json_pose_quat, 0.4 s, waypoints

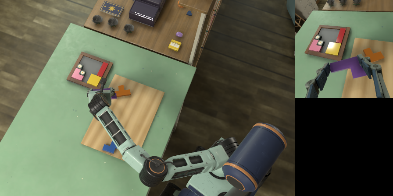R 672 74 950, 41 -46 -78, -73 -68 2, 82. Base. Camera 37 650 2660, 23 -36 -90, -79 -61 4
{"arm": {"position": [0.672, 0.074, 0.950], "rotation": [0.138, 0.868, -0.374, 0.298], "gripper": 0.082}, "base": [0.000, 0.000, 0.000]}

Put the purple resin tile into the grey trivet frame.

{"arm": {"position": [0.727, 0.053, 0.946], "rotation": [0.069, 0.926, -0.185, 0.321], "gripper": 0.073}}
